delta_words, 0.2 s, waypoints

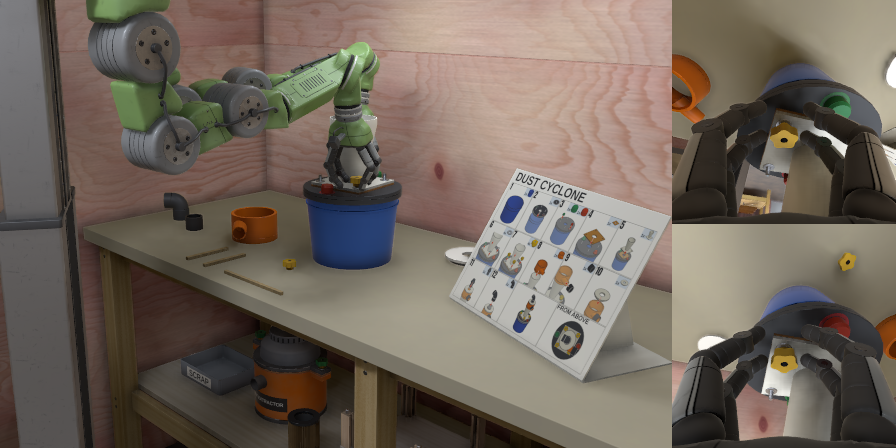R 41 385 1764, 8 98 20, -91 -1 42, 37, tips 18 -27 146, 18 26 147, -18 27 147, -18 -27 147. L 38 385 1948, -9 98 -19, 91 0 -42, 38, tips 18 27 147, 18 -26 147, -18 -27 147, -18 27 147. Base. Camera 594, 0 27 96, 100 0 0

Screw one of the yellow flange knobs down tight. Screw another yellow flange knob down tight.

R right 0 tipaway 0 open 1t500500500i500501500m500500500r500500500 L right 0 tipaway 0 open 1t500500500i500499500m500501500r500500500 B500500500
